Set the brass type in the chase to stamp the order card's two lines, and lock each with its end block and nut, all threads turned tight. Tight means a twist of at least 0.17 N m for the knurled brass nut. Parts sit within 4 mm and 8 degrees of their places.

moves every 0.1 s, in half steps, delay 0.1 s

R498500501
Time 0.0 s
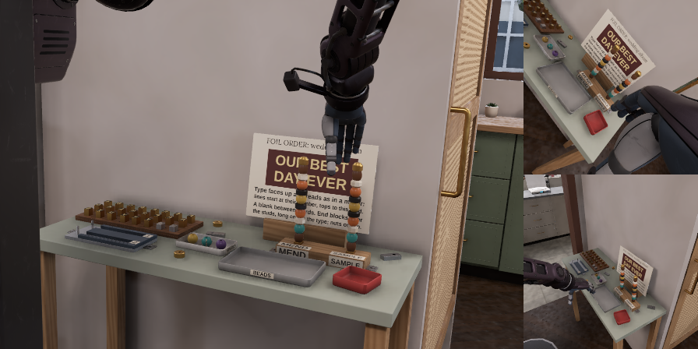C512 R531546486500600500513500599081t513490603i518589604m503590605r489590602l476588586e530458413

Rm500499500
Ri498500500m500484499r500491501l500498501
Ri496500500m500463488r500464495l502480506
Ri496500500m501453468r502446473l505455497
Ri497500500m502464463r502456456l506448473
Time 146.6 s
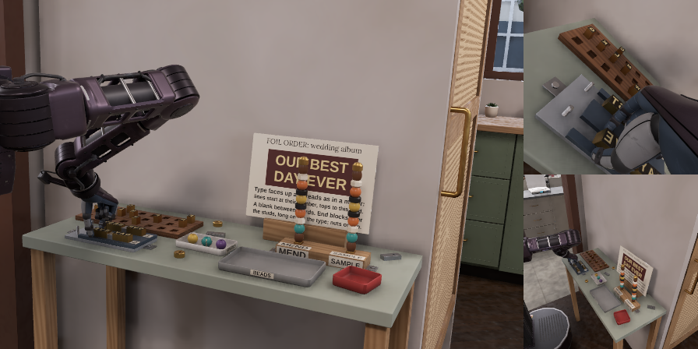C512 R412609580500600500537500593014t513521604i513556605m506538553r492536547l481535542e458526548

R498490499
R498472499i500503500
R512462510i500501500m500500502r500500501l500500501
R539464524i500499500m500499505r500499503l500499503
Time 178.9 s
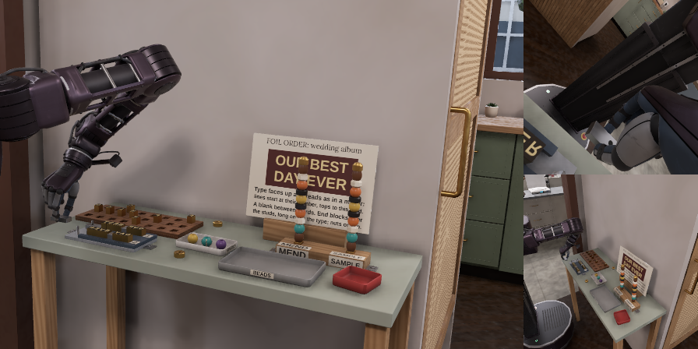C512 R394600576487599505463500407007t513525604i513552605m506538554r492536548l481534544e447517565

R540514542
R532522534t501508498i501491497
R519518520t501507499i501492498m500500499
R506508508
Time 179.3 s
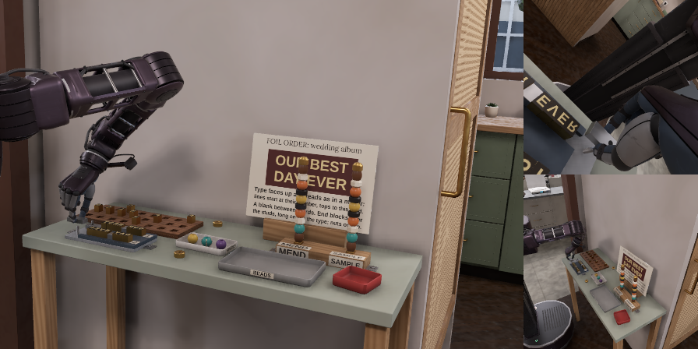C512 R401603584487599505462499408007t513525604i513552605m506538554r492536548l481534544e448521565

Rt501507498
hold
Rt501506498i501494498m500500501
R498500499501502498500t500505499i500495499m500500502r500499501
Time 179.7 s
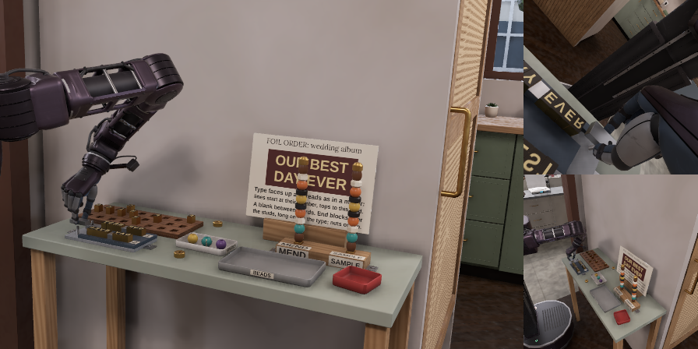C512 R402604584487599505462500408007t513525604i513552605m506538553r492536548l481534544e448522565

R500500500i500494498l501500501
R500504500500502500500t500507498
R500506500i501493498
R498510499
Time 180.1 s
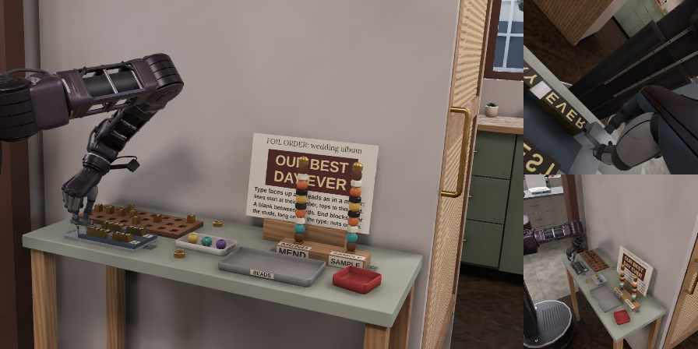C512 R402604584487599505461500408007t513525604i513552605m506538555r492535549l482534544e448522565

R498512499
R496510499i501492498
hold
hold
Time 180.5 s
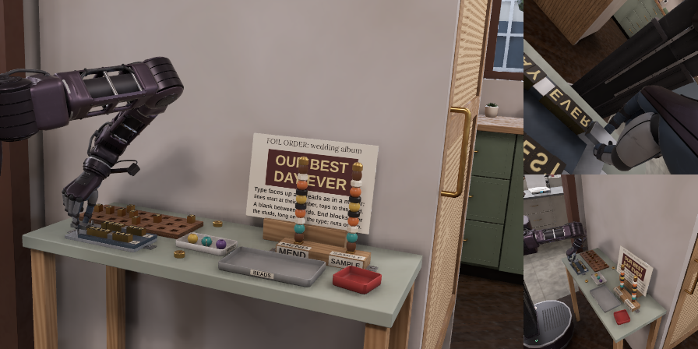C512 R402606584487599505461500408007t513525604i513552605m506538555r492535549l482534544e448523565

hold
R498504499500498500500
R498510499500496500500t500506499i501493498
R498512499491500504500
R499510502486502506500i501494498
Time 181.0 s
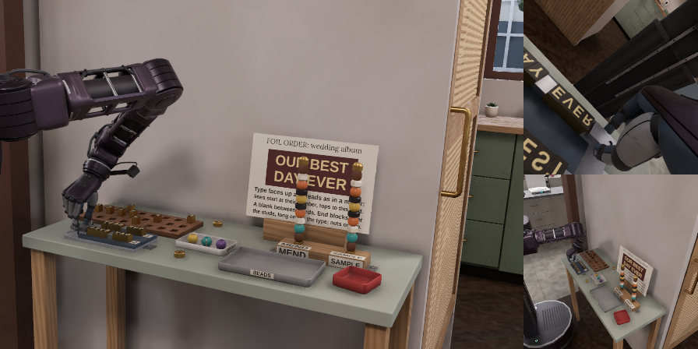C512 R402608584487599505462499408007t513525604i513551605m506538555r492535549l482534544e448524565

R499508504491496504500m500499501
R499504504501490498500t501505499i501495499r500500501l500500501
R496502499507492496500m500500502
R497502497509498496500t500504499r500500501
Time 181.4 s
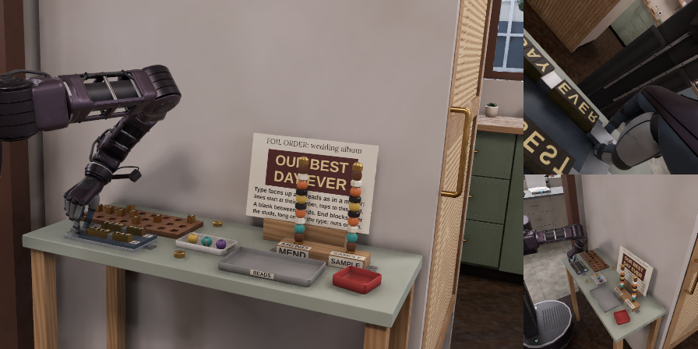C512 R402609585485599500465494407007t513526604i513553606m506537555r492535549l482534545e447527567

R497506497509504496500m500500501r500500501
R499508498507506498500
hold
Rt500503499m500500501
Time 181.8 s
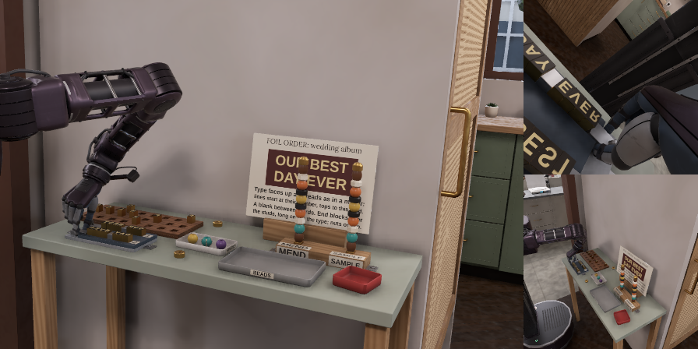C512 R402610584487599505463500407007t513525605i513552606m506537557r492535550l482534545e447526566

Ri500496499r500499501l500499501
Rt500502500i500497499
Rt500504499i500496499m500500501l501499501
Rt500502500i500498500
Rt500500499i501500500m500500499r500501499l500501499
Rt500498500i500502500m500500499
Rt500496500i500504500
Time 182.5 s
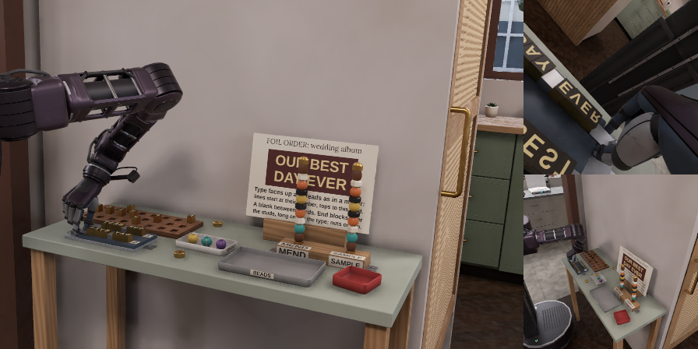C512 R402610584487599505463500407008t513524605i513552606m506537558r492534551l482533546e447526566

Rt500494500i499507499m500500501r500500501l500500501
Rt500497500i499507499m500499503r500499503
Rr500498503
Rt500501500i500501500m500499503r500499503l500500501
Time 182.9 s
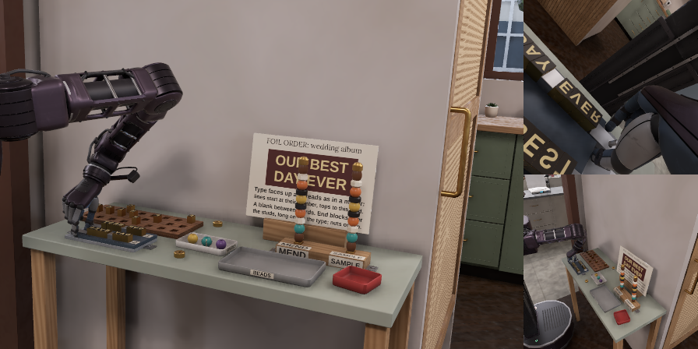C512 R402610584487599505463500407016t513519604i513558605m506537558r492535552l482534546e447526566

R496492499m499501503l500500501
R496480499l500500501
R498464499i500499500r500500501l501499503
R498450499
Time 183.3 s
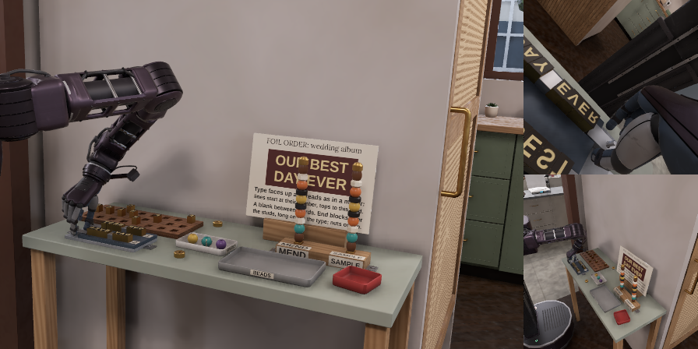C512 R402609584487599505463500407016t513520604i513560605m505536562r492534554l482534548e448525566

R498452499r500500501l500500501
R496472499l500500501
R498492499
hold
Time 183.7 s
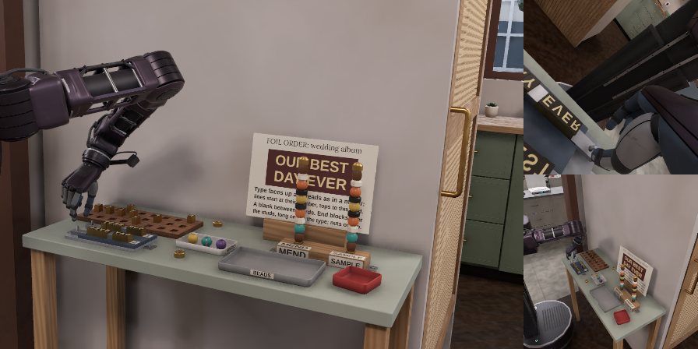C512 R402601584487599506462500407016t513520604i513559605m505537562r492534555l482533550e449520564

hold
hold
Rt500497501i500504502m500500504
Rt500488502i500514502m500501517
Rt500477500i503522500m499524537
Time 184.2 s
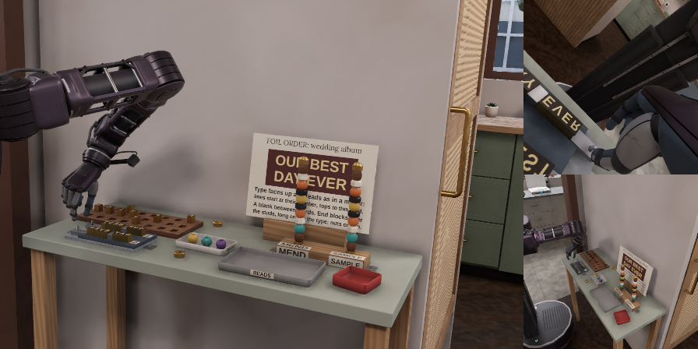C512 R402601584487599505463500407017t513519605i513561606m505537563r492534556l482533550e449520564

Rt500474498i505521498m499546538
Rt500480497i505517497m500546524
Ri505509498m502533506
Rm502515500
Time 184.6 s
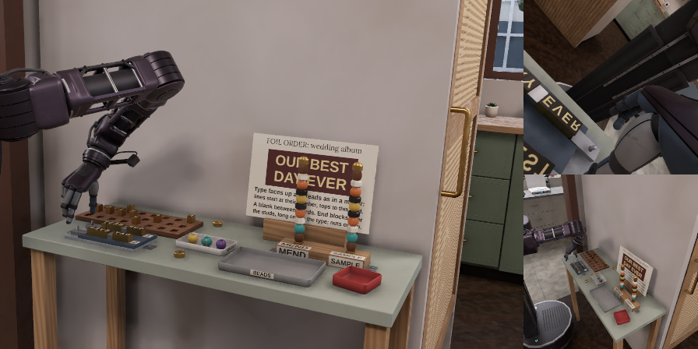C512 R402601584487599505463500407075t513493604i517585605m504575606r492534556l482533550e449520564

hold
R501498502500496500500t500505501i500493501m500493500
R527490516499472498500t500512501i500485501m500488500
R560482531499442496500t500515501i500486501m500489500e471480521
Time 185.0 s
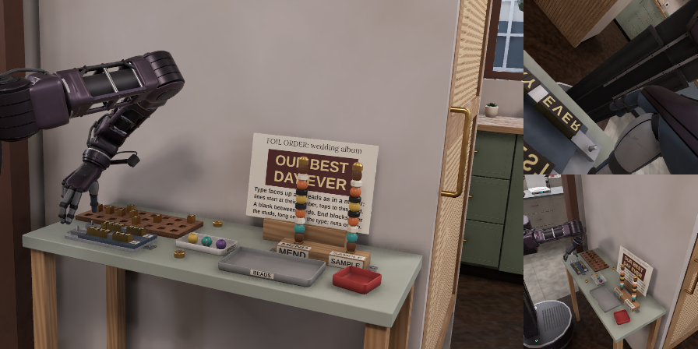C512 R402601584487599505463500407081t513490603i520587605m506588606r492534556l482533550e448520564

R593482547500412494500t500513500i500489500m500489500e437450538
R611486556500396494500t500512500i500489500m500488500e410432547
R623490564502388492500t500513500i500489500m500488500e416444541
R627492565504388493500t500511500i500490500m500488500
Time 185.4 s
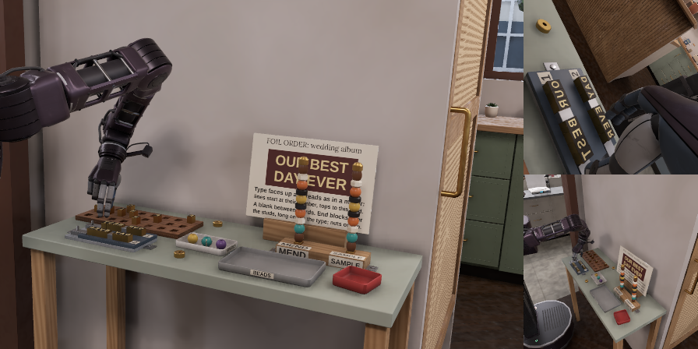C512 R418598592488599499514500401052t513507604i520570606m505572606r492534556l482533550e438513570

R631498564504386493500t500505499i500499499m500498499l500500499
R631502560504388493500t500502500i500497500m500496500e530508483
R626506561506388493500t500501500i500497500m500497500e550512469
R624508560509386496500t501508499i500493499m500493499r500500498l500500499e576524453
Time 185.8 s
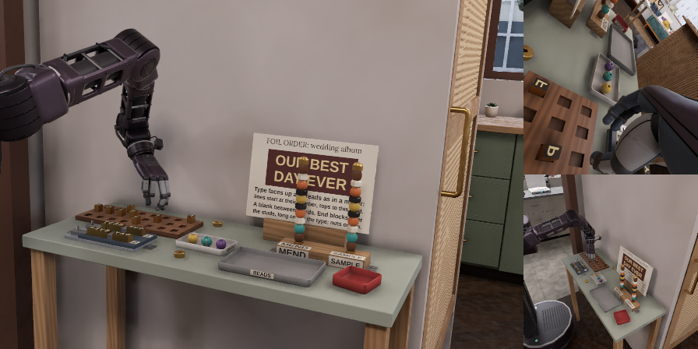C512 R444598604494600494577500437035t513516604i520563605m505564605r492534556l482533550e436511571

R620514559509386496500t500502500i500499500m500498500r499500500l500500501e591540436
R617520556509388498500r500500501e599560422
R598528544509398498500r500500501e589572419
R572530531509416498500m500501500e568566428
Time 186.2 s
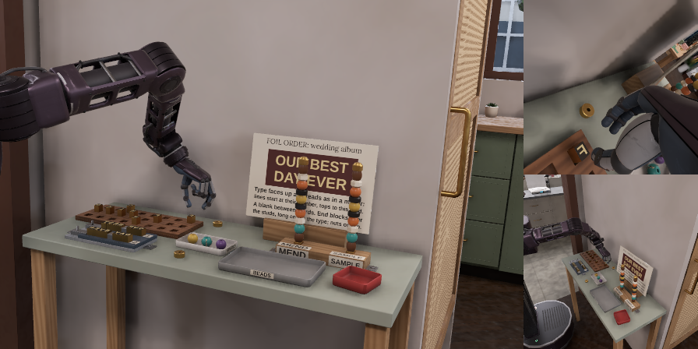C512 R468601616499600496600501506027t513520604i520559605m505559605r491534555l482533550e451518560

R537520517507448498500e540548455
R512508508504478499500e517520476
R498500501
hold
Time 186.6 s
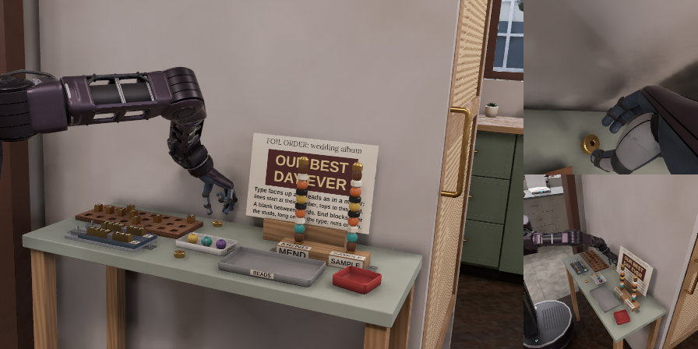C512 R478605620500600499590500544029t513519604i520560605m505560605r492534556l482533551e460527551

hold
R498520499e503524497
R498540501e502542499
R498544499e501544502
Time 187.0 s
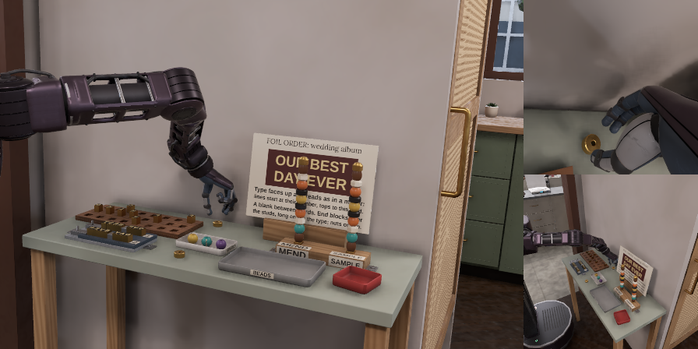C512 R478606620500600500589500545029t513519604i520560605m505560605r492534556l482533551e461528551

R500528500
R498514499
hold
hold
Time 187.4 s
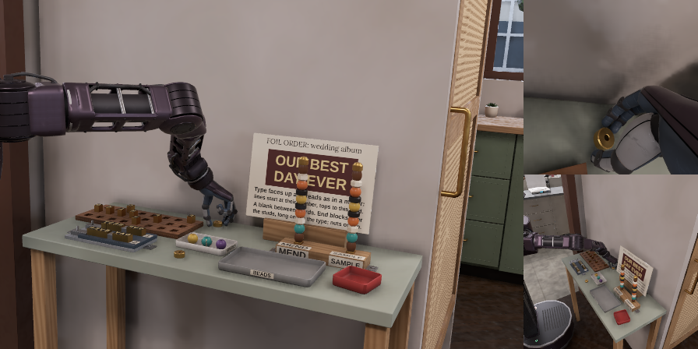C512 R478613621500600500590500545029t513519604i520560605m505560605r492534556l482533551e461534551

Rt500505500i500495500m500495500
hold
Ri500495500m500495500
Rm500499500
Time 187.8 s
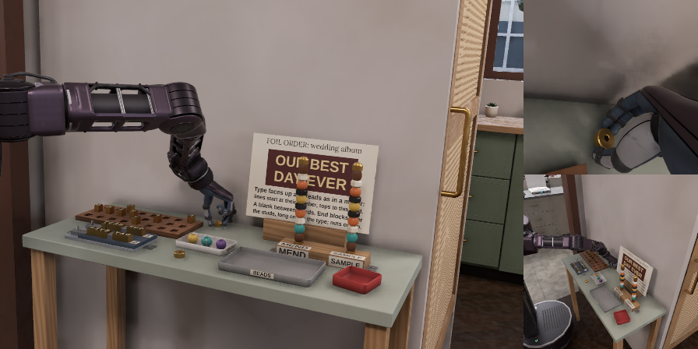C512 R478613621500600500590500545022t513522604i520557606m505556605r492534556l482533551e461534551

Rt500506499i500497499m500497499r500500499l501500499
Rt501513496i499495498m500494497r500500497l501500498
Rt502517494i499493497m499492496
Ri499494498l500500498
Rt501516495i499492498m499491497r500500498l500500498
Rr500500498
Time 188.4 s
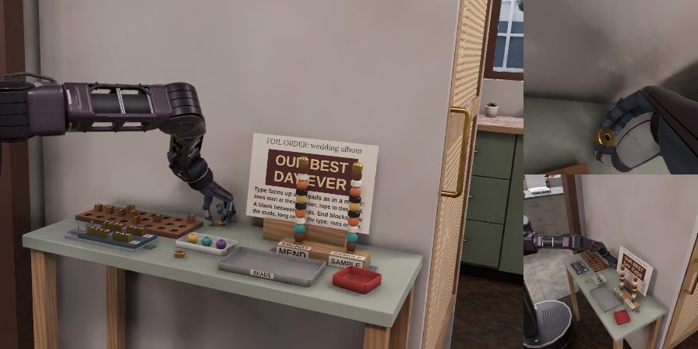C512 R478613621500600500590500545017t513525604i520555605m505555604r492534553l482533548e460534551

R498494499r500500498l501500498
R496468499r500500498
R492440498500496500500
R470434489500482500500i499493498r500500498l500500498
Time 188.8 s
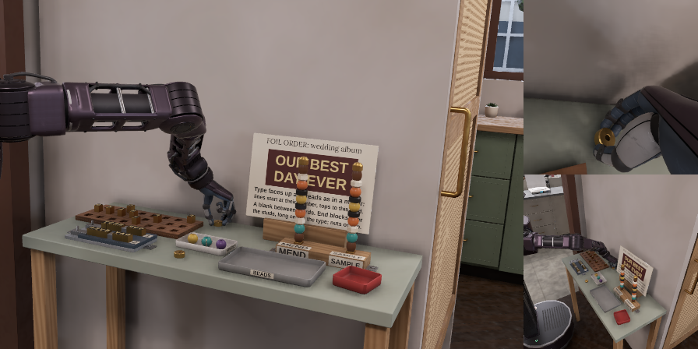C512 R478611621500600500590500545017t513525604i520554605m504555605r492533551l483533546e461533551

R443448482500466500500
R411466471500452500500
R388474464500442500500
R374482460500436500500r500501499l500501499
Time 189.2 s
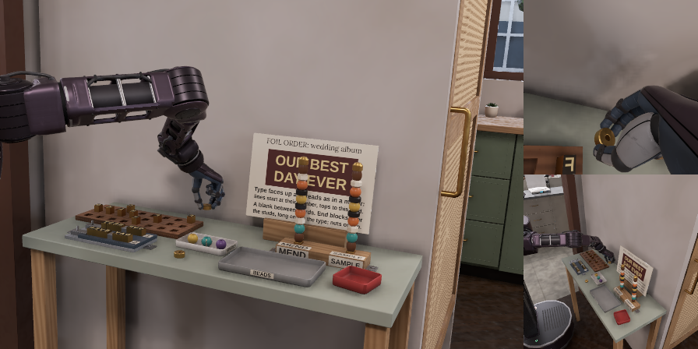C512 R468601618500600500579500561017t513525604i520554605m504555605r492533549l482533544e464525544

R372486460499434502500
R372492460499436502500
R370496459498434501500e505508491
R368500459498434501500t500516495r499501499l500501499e505520495
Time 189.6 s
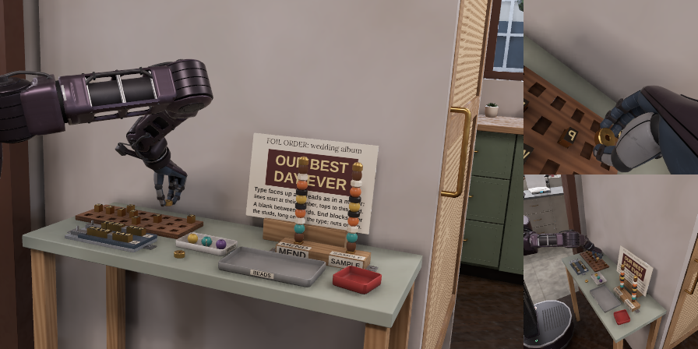C512 R444598610500600500546499589017t513525604i520554605m504555605r492534548l482534544e466522538

R370504459499434502500e500520506
R372510460499434502500e495512519
R382516462500438500500
R403528468500442500500r500501500e493530523
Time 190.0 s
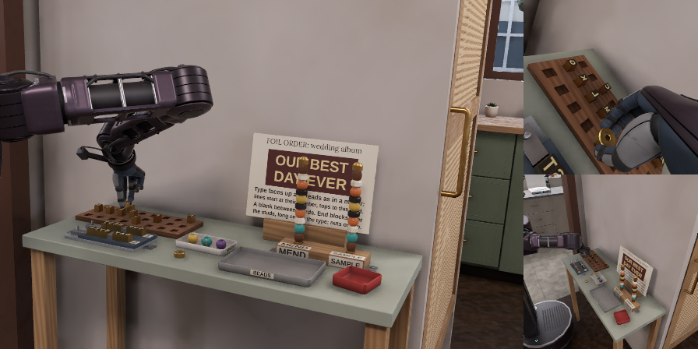C512 R420598602500600500504500600017t512525604i520554605m504555605r491535547l482535543e466525540

R431532478499452502500e496534515
R464524488499470502500e498526506
R485510496
hold
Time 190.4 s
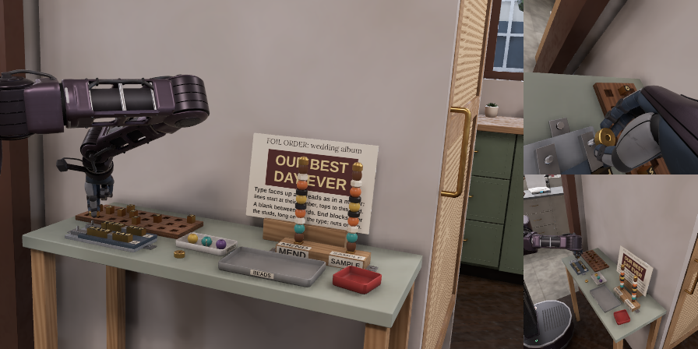C512 R405603597500600500472500596017t512525604i520554605m504555605r491536547l482535543e465530544

hold
hold
R498500499
R498502499
R496508499
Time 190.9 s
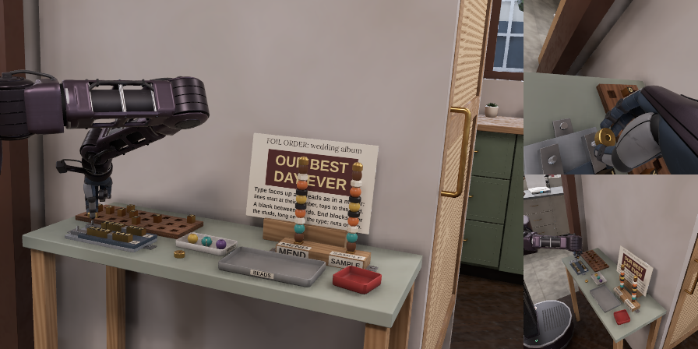C512 R405604597500600500472500596017t512525604i520554605m504555605r491536547l482535543e465531544

R498512501
R498518501
R498518499e501524496
R496514499e501524496
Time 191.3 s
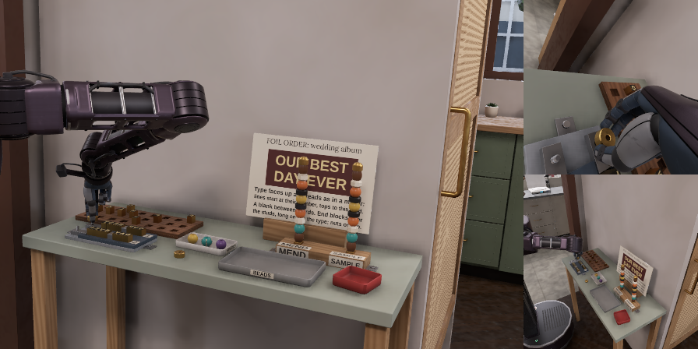C512 R405606597500600500472500596017t512525604i520554605m504555605r491536547l482535543e464533544

hold
hold
hold
R499502502500522500500t502520493i499492498m501490496
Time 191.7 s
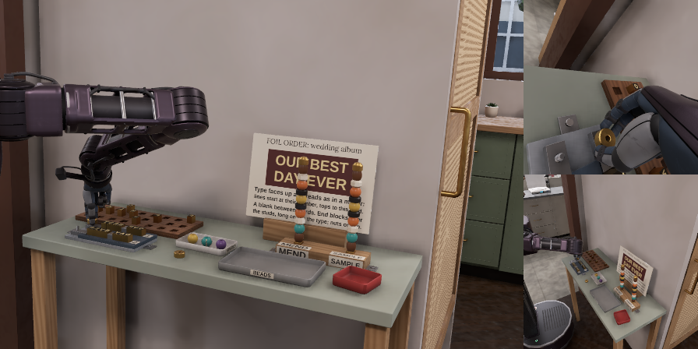C512 R405607597500600500472500596017t512524604i520553605m504554605r491536547l482535543e465536544

R499502502500550500500t504529487i498487496m500486494
R498502499498584499500t504530486i498487495m500485493e476548535
R496502499498606499500i498487495e449512579
R494502500498608499500t504528488e418440620
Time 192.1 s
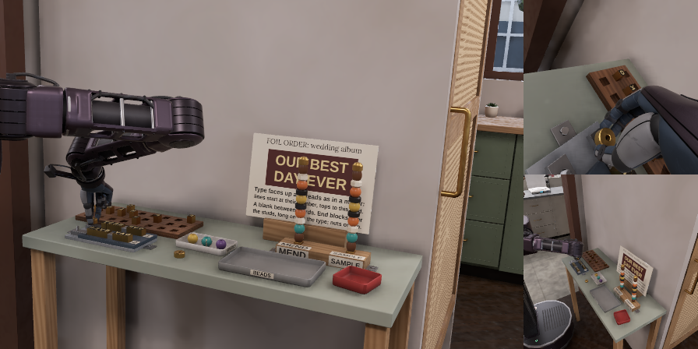C512 R405607597500600499509501600016t512525604i520553605m505554605r491536547l482535543e463541546

R496500501501600498500t504526489i498487496m499485494e382374637
R500500500501592496500t505524491i498490497m499487495e369374617
R502500499499602496500t506522492i498491497m500488495e364406590
R502500499499618498500t506520493i498492497m500489496e382444564
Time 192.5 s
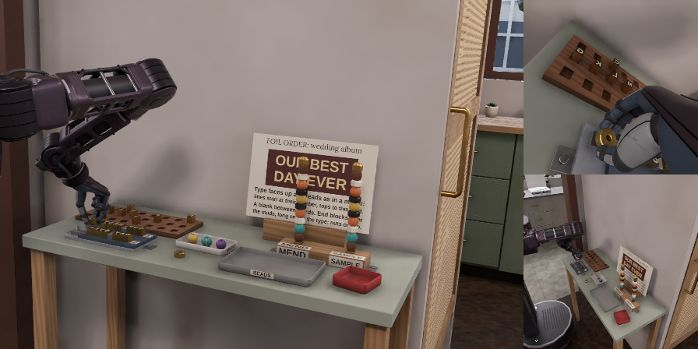C512 R404607597499600500569500572016t510526604i520553605m505555605r491536547l482535543e444524569

R502500499499630498500t505518494i498492498e404470546
R501500498501632498500i498492498m499490496e431490530
R499500498501634498500e450500521
R499500498500630500500t501518494m500491497e470504512
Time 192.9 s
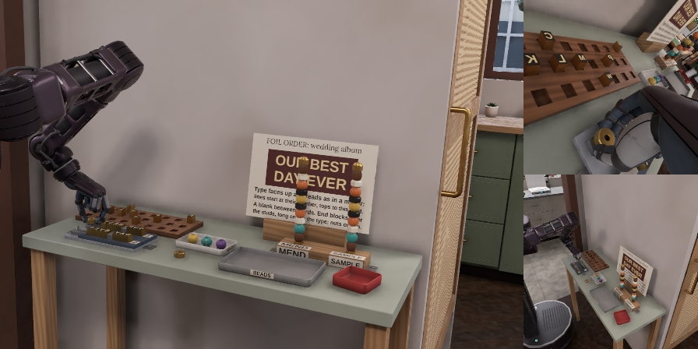C512 R405607597500600500600500495017t513525604i520554605m505554605r491536547l482535543e425517579

R499500498500632500500e483508508
R499498498500630500500e501514502
R499498498499630502500
R497500497499630502500
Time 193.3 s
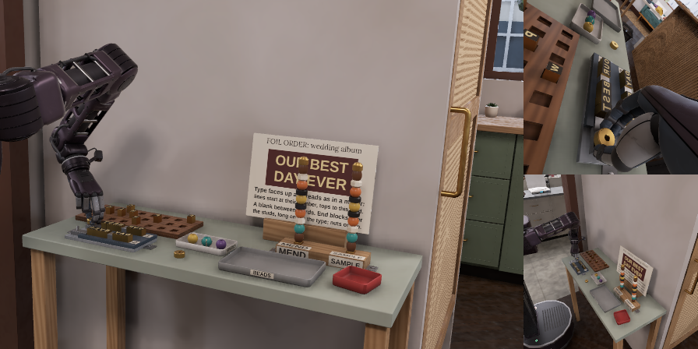C512 R405607598501600501559500419017t513525604i520554605m505554605r491536547l482535543e421518581

R497500497499632502500
R497498497500630500500
R497498497500630500500e578514458
R497498497500630500500t501517495i499493498m500492497e596524440
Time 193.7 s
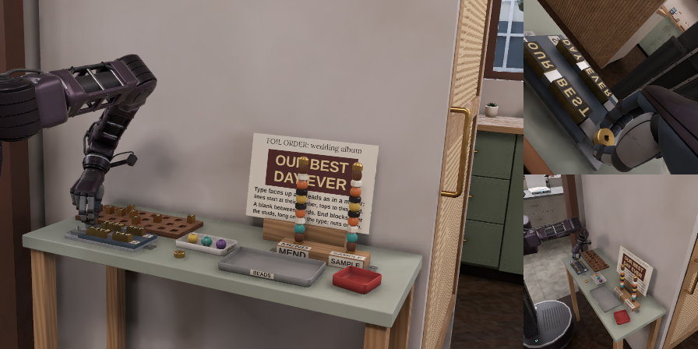C512 R405607597500600500474500404017t513524604i520554605m505554605r491536547l482535543e432523577

R496498499500630500500e599524428
R498498499500632500500t501517495m500493497
R496498499500632500500t501516495
R496498499500632500500t501515495i499494498
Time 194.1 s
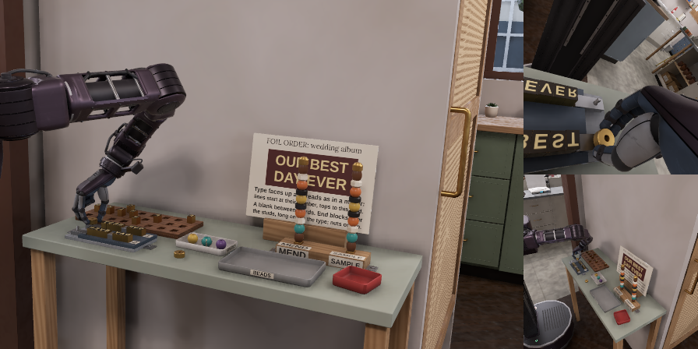C512 R405607597501600500408501460017t513524604i520553605m505554605r491536547l482535543e449526564

R496498499502630501500m500493497
R496498501502626501500i499495498
R498496499502590501500t502518494i498494498m500492497
R498496499500544500500t503520493i498493498m499491496
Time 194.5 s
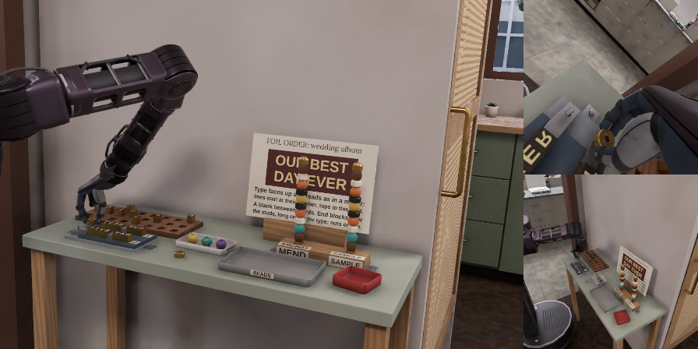C512 R405607597500600500410500543017t512524604i520553605m506554605r491536547l482535543e456517555

Rt504522493i498492498m499490496
Rt504522492i499492497
Rt503521493
R498498501500494500500t502513496i499495498m500494497
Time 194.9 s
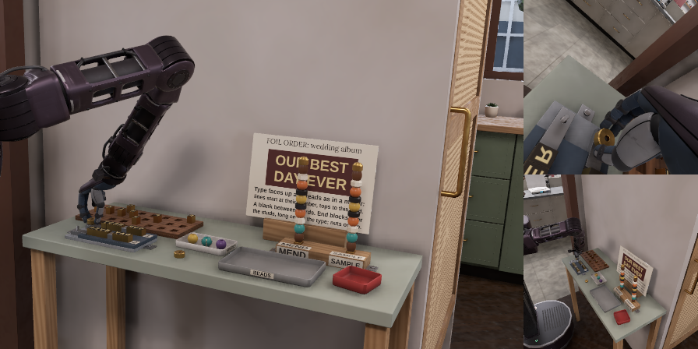C512 R405607597500600500415500552017t512525604i520553605m505554605r491536547l482535543e454513555

R498498501500484500500t500502500i499499500m500499500
R498498501500464500500t500498500i500502500m500502500
R496498499502430501500t499496500i500504500m500504500
R498498499500402500500t499497499i500504500m500504500
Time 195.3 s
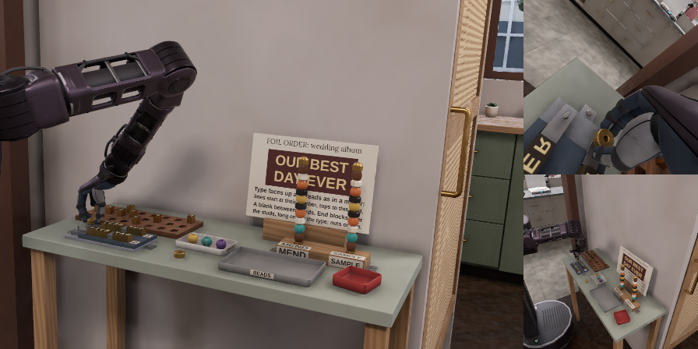C512 R405607597500600500407500538021t513522605i520555605m505555605r491536547l482535543e456515555

R500500500500388500500
R498500501500386500500t500499500r500500501l500500501
R496500499500384500500i500501500r500499504l501497503
R496500499500384500500r500499503l500499503
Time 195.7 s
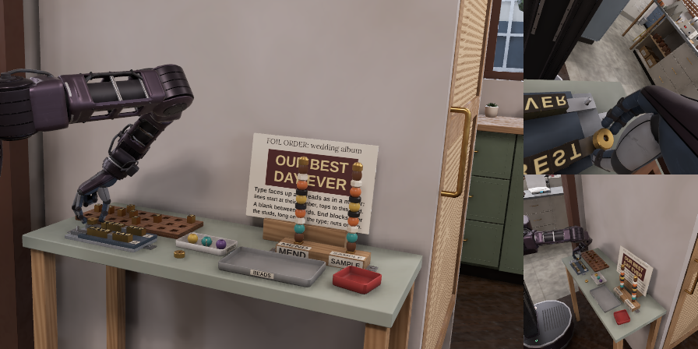C512 R405607597500600500406500465027t512519604i519558605m505559605r491536548l482535543e454526559

R496500499501384498500r500499505l501498503
R496500499501384498500r500499504l500500504
R496500499501384498500r500499504e417476558
R496500499499386498500r500500502e403450556
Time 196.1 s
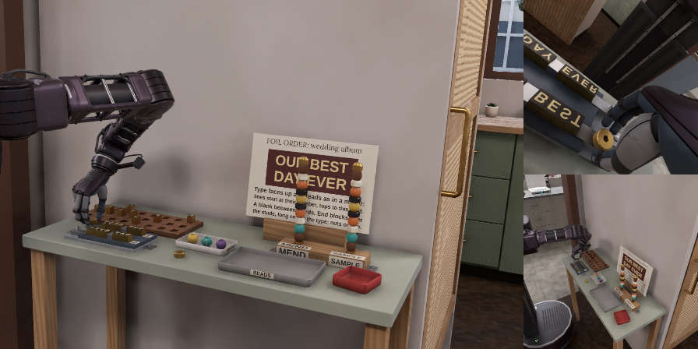C512 R405607597499600500459500409027t512519604i519559605m505559605r492534553l482533548e443530570

R496498499501386498500r500500501l500500501e403444547
R498498499501386498500r500500501e418454533
R501498498501384498500l500500501
R501500498501402498500
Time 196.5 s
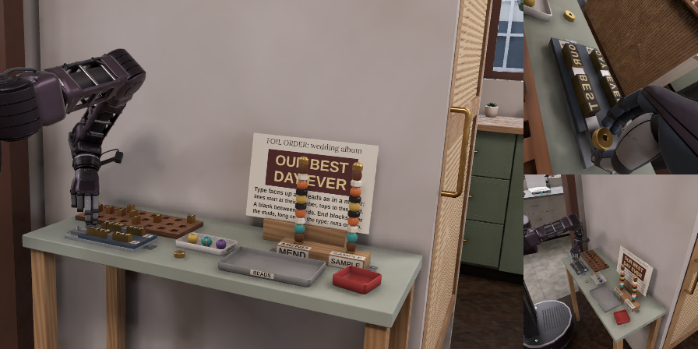C512 R405607597499600500534500406027t512519604i519559605m505559605r492534555l482533549e426521579

R498500499501440498500m501501500
hold
hold
hold
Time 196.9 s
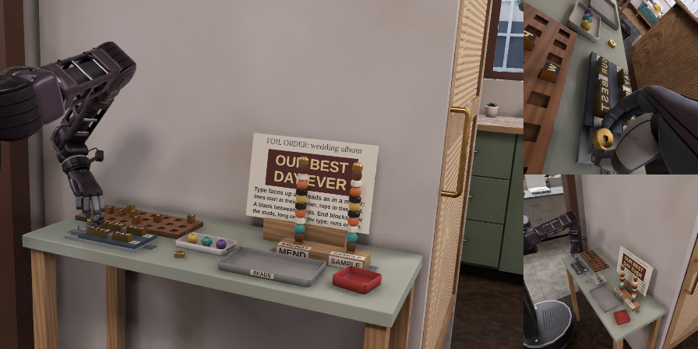C512 R405607597500600500565500424028t512519604i519559605m506559605r492534555l482533550e420517581

R498498499500452500500e502498499
R498498499500404500500e507494496
R498498499500374500500e514494494
R498500499500372500500e526494489
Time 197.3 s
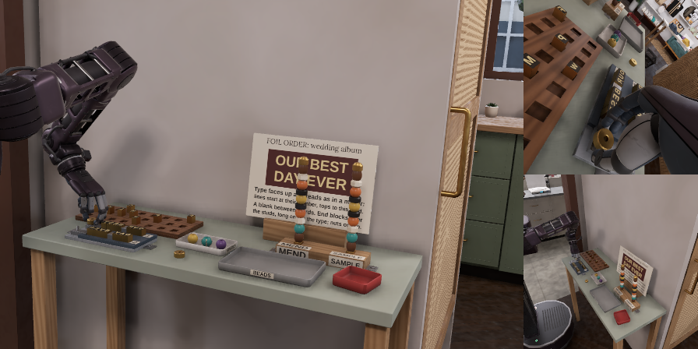C512 R405607597500600500590500456028t512519604i519559605m506560605r492534556l482533550e421517580

R498500499500368500500e538498484
R498500499500370500500
R498500499502370501500
R498500499500372500500e555480466
